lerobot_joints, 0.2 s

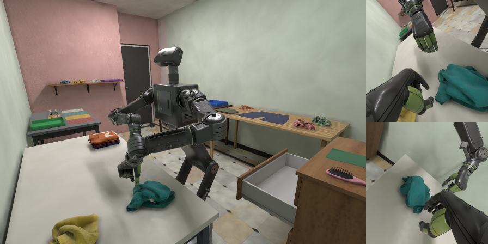R joints 62 15 -84 114 46 -65 17, 339 117 924, 15 -1 -99, 19 98 2, 31, tips 15 24 124, 21 69 125, 4 70 125, -12 70 122, -28 72 109. L joints 67 66 -78 92 116 -66 -71, 434 293 924, -1 0 -100, -5 100 0, 10, tips 15 -30 123, 16 -66 124, 6 -43 73, -10 -40 65, -21 -39 59. Torso joints 464. Base. Camera 656 955 1370, -57 -78 -27, -80 60 -2
{"right_j1.pos": 62.1, "right_j2.pos": 14.5, "right_j3.pos": -83.9, "right_j4.pos": 114.3, "right_j5.pos": 45.9, "right_j6.pos": -65.1, "right_j7.pos": 16.8, "right_grip.pos": 32, "right_thumb_x.pos": 15.4, "right_thumb_y.pos": 23.7, "right_thumb_z.pos": 124.3, "right_index_x.pos": 20.5, "right_index_y.pos": 69.3, "right_index_z.pos": 125.5, "right_middle_x.pos": 4.4, "right_middle_y.pos": 70.0, "right_middle_z.pos": 125.0, "right_ring_x.pos": -12.4, "right_ring_y.pos": 70.0, "right_ring_z.pos": 121.8, "right_little_x.pos": -27.9, "right_little_y.pos": 71.8, "right_little_z.pos": 109.4, "left_j1.pos": 67.2, "left_j2.pos": 66.4, "left_j3.pos": -78.4, "left_j4.pos": 92.2, "left_j5.pos": 115.9, "left_j6.pos": -66.4, "left_j7.pos": -71.4, "left_grip.pos": 10, "left_thumb_x.pos": 15.3, "left_thumb_y.pos": -29.8, "left_thumb_z.pos": 123.1, "left_index_x.pos": 15.8, "left_index_y.pos": -66.1, "left_index_z.pos": 124.3, "left_middle_x.pos": 5.9, "left_middle_y.pos": -43.1, "left_middle_z.pos": 72.6, "left_ring_x.pos": -10.0, "left_ring_y.pos": -40.0, "left_ring_z.pos": 65.4, "left_little_x.pos": -21.0, "left_little_y.pos": -39.3, "left_little_z.pos": 59.0, "t1.pos": 464.0, "forward.pos": 0.0, "left.pos": 0.0, "turn_left.pos": 0.0}

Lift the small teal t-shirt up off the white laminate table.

{"right_j1.pos": 62.1, "right_j2.pos": 14.5, "right_j3.pos": -83.9, "right_j4.pos": 114.4, "right_j5.pos": 45.8, "right_j6.pos": -65.2, "right_j7.pos": 16.8, "right_grip.pos": 32, "right_thumb_x.pos": 15.3, "right_thumb_y.pos": 23.4, "right_thumb_z.pos": 124.3, "right_index_x.pos": 20.6, "right_index_y.pos": 70.0, "right_index_z.pos": 125.5, "right_middle_x.pos": 4.4, "right_middle_y.pos": 70.5, "right_middle_z.pos": 125.1, "right_ring_x.pos": -12.4, "right_ring_y.pos": 70.0, "right_ring_z.pos": 121.8, "right_little_x.pos": -28.3, "right_little_y.pos": 71.5, "right_little_z.pos": 109.4, "left_j1.pos": 65.5, "left_j2.pos": 61.1, "left_j3.pos": -79.0, "left_j4.pos": 87.5, "left_j5.pos": 114.9, "left_j6.pos": -66.2, "left_j7.pos": -72.7, "left_grip.pos": 0, "left_thumb_x.pos": 15.8, "left_thumb_y.pos": -33.9, "left_thumb_z.pos": 122.1, "left_index_x.pos": 16.2, "left_index_y.pos": -61.0, "left_index_z.pos": 122.9, "left_middle_x.pos": 5.7, "left_middle_y.pos": -43.2, "left_middle_z.pos": 72.8, "left_ring_x.pos": -10.0, "left_ring_y.pos": -40.0, "left_ring_z.pos": 65.5, "left_little_x.pos": -21.3, "left_little_y.pos": -39.3, "left_little_z.pos": 58.4, "t1.pos": 464.0, "forward.pos": 0.0, "left.pos": -0.2, "turn_left.pos": 0.0}
